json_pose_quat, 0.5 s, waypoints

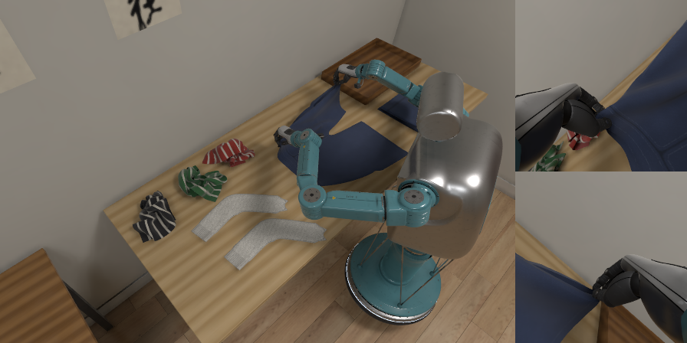R 604 -398 161, 32 -10 -94, 90 -27 34, 0, tips 16 46 123, 22 57 126, 4 52 124. L 671 26 95, 31 -10 -95, -91 27 -33, 0, tips 19 -43 123, 21 -59 126, 3 -53 124. Base. Camera 183 984 1223, 34 -53 -78, -85 -52 -2
{"right": {"position": [0.604, -0.398, 0.161], "rotation": [0.138, 0.792, 0.586, 0.100], "gripper": 0.000, "thumb": [0.016, 0.046, 0.123], "index": [0.022, 0.057, 0.126], "middle": [0.004, 0.052, 0.124]}, "left": {"position": [0.671, 0.026, 0.095], "rotation": [0.097, -0.588, 0.792, -0.133], "gripper": 0.000, "thumb": [0.019, -0.043, 0.123], "index": [0.021, -0.059, 0.126], "middle": [0.003, -0.053, 0.124]}, "base": [0.000, 0.000, 0.000]}

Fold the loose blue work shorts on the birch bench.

{"right": {"position": [0.550, -0.381, 0.183], "rotation": [0.181, 0.784, 0.580, 0.131], "thumb": [0.017, 0.060, 0.117], "index": [0.020, 0.043, 0.120], "middle": [0.004, 0.048, 0.123]}, "left": {"position": [0.649, 0.035, 0.098], "rotation": [0.133, -0.581, 0.783, -0.176], "thumb": [0.017, -0.058, 0.117], "index": [0.020, -0.042, 0.119], "middle": [0.004, -0.049, 0.122]}}
